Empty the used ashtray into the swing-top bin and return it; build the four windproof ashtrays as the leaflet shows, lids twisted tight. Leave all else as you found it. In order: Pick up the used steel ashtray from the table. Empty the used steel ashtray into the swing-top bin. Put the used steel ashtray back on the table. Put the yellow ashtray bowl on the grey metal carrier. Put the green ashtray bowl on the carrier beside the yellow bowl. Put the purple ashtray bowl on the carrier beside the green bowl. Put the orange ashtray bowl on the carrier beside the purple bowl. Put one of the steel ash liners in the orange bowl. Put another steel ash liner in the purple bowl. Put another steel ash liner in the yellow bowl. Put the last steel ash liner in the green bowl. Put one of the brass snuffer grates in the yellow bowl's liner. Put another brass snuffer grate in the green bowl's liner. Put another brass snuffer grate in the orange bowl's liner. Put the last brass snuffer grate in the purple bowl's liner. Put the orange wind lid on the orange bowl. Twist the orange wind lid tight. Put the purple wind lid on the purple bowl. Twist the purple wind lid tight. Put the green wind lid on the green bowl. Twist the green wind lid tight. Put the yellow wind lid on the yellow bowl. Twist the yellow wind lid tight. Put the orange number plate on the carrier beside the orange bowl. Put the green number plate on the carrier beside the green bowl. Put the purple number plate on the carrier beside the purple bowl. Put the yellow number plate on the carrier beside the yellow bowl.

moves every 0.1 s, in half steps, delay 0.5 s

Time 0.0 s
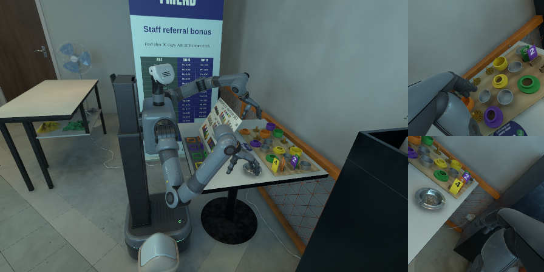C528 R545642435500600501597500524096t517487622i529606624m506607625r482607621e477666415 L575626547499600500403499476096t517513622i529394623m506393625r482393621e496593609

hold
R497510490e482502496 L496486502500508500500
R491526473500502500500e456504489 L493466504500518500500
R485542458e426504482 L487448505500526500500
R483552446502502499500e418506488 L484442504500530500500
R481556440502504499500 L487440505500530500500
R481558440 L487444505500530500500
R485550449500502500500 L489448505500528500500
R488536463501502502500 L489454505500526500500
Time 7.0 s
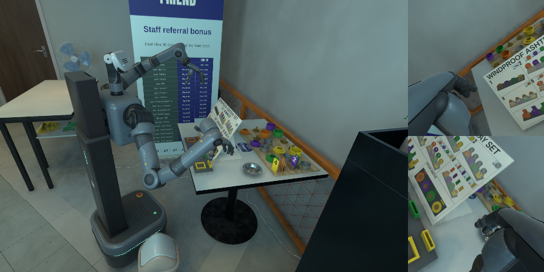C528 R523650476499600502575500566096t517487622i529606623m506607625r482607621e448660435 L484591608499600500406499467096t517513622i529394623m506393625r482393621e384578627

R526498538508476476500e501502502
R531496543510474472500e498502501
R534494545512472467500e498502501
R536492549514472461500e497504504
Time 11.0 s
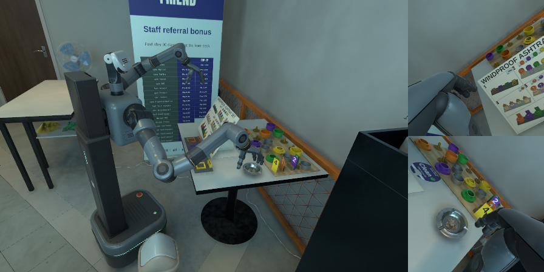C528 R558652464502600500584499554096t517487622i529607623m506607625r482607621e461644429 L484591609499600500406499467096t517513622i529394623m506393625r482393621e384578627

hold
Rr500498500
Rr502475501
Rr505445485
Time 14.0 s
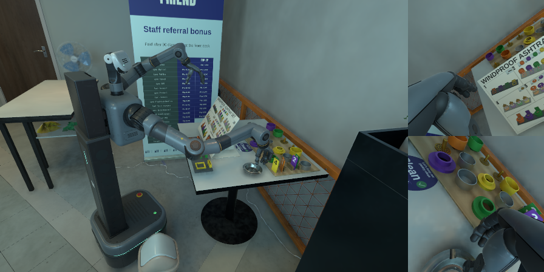C528 R586673498484598492581518555034t517521624i526570624m506572624r487540566e491633461 L484591608499600500406499467096t517513622i529394623m506393625r482393621e384578627

R495528496
R500526500
R501516502
hold
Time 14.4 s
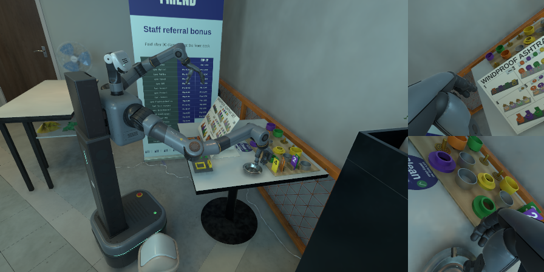C528 R585674497485599492582517555035t517521623i526572624m506572624r487540567e490634459 L484591609499600500406499467096t517513622i529394623m506393625r482393621e384578627

hold
hold
hold
R497504499498498501500t500505500i500496500m500495500
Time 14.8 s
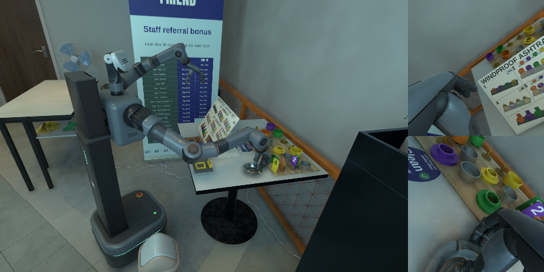C528 R584679496485599493582517555035t517521623i526571624m506573624r487540567e488637458 L484591609499600500406499467096t517513622i529394623m506393625r482393621e384578627

R496504497
hold
R497504495t500504500i500496500m500495500
Rt500503500m500495500
R498504496t500503500i500497500
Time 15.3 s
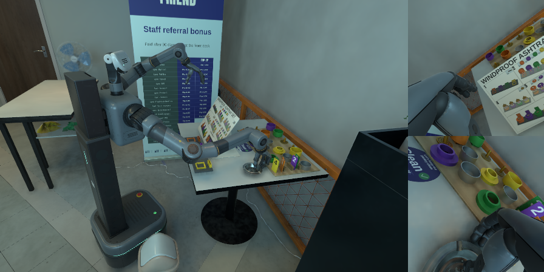C528 R584679496485599493582517555034t517521623i526571624m506572624r487540567e488637458 L484591609499600500406499467096t517513622i529394623m506393625r482393621e384578627

Rt500503500i500497500m500495500
Rt500504500i500497500m500495500
Rt500504500i500497500m500495500
R498502496499500503500t500504500i500497500m500495500
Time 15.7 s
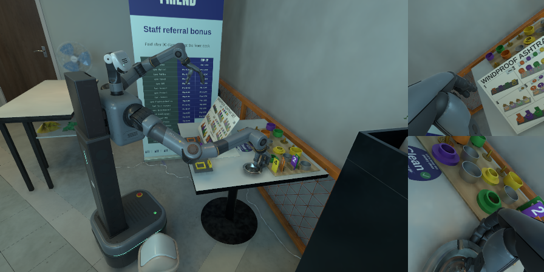C528 R584679496485599492582517555025t517526623i525567624m506567624r487540567e488637457 L484591609499600500406499467096t517513622i529394623m506393625r482393621e384578627

R498502496495500507500t500504500i500497500m500495500
R498498496491500514500t500499500i500499500m500495500
R495494496489500517500i500502500m500495500
R493490495487502518500t500507498i500498499m500498498r500500499
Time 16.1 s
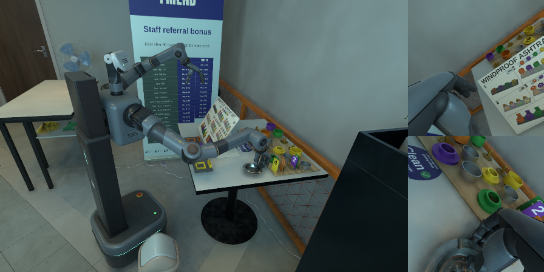C528 R584679496485599492582517555016t517530623i525564624m506561625r487540567e488637457 L484591609499600500406499467096t517513622i529394623m506393625r482393621e384578627

R490484494487502518500t501515496i500494499m500495497r500500497
R488478495489500514500t502521493i499491497m500494495
R487466493494500510500t502515495m500493497r500500497
R487456493496500506500t501514495i500494498m500492496r500500497
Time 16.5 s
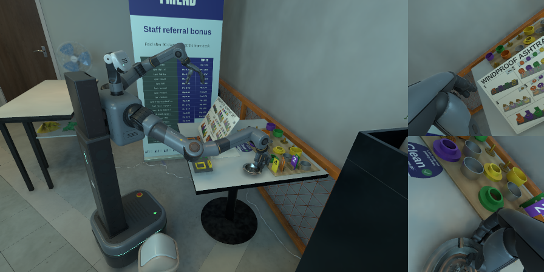C528 R583679495478597488580525554009t517532624i525561624m506554625r487540567e490635460 L484591609499600500406499467096t517513622i529394623m506393625r482393621e384578627

R486446491496500505500r500500497
R485442492496500505500r500500497
R485442492497500504500m500491496r500500497 L498500501
R485444492498500505500
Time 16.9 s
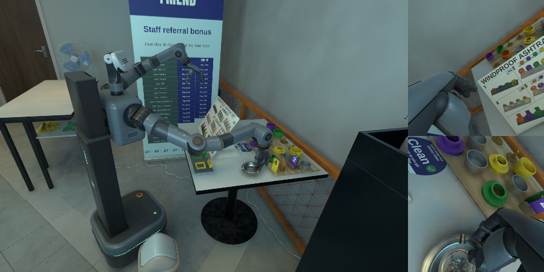C528 R581675493467592480577539551000t517540622i524557623m506553623r487540564e494630465 L484591609499600500406499467096t517513622i529394623m506393625r482393621e384578627

R486450491498500505500r500501497
R490458494
R493476495
Rr500501499
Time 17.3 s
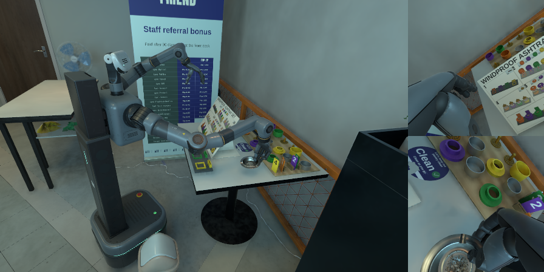C528 R578664491464590477575543550000t517539622i524557623m506552623r487540561e494627463 L484591608499600500406499467096t517513622i529394623m506393625r482393621e384578627

hold
hold
R500500500498500501500
hold
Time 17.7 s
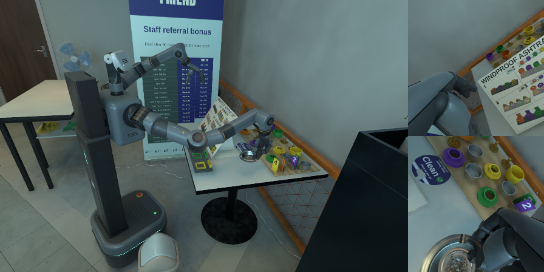C528 R575654489462589476574545550000t517539622i524557623m506552624r487541558e495623462 L484591609499600500406499467096t517513622i529394623m506393625r482393621e384578627

hold
hold
hold
hold
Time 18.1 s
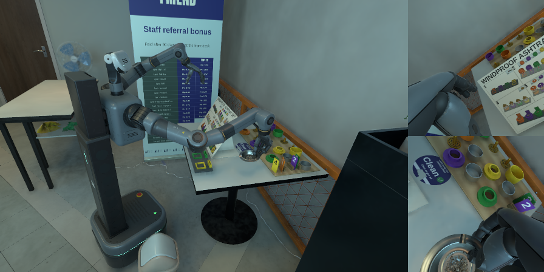C528 R575654489462589476574545550000t517539622i524557623m506552624r487542557e495623461 L484591609499600500406499467096t517513622i529394623m506393625r482393621e384578627

R499498503 B502500497
B510500487
B523499470
R504504498 L507504501 B536498453
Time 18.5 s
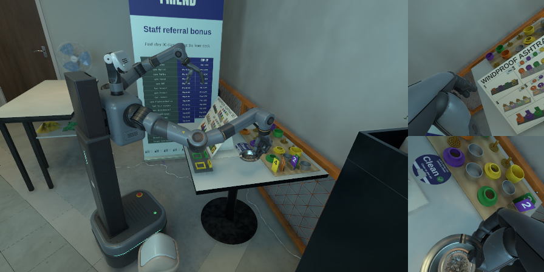C528 R575654489461589476574546549000t517539622i524557623m506552624r487542557e495623462 L484591609499600500406499467096t517513622i529394623m506393625r482393621e384578627

R507508496501502502500 B545498442
B551497436
L502498499 B554497432
B554497433
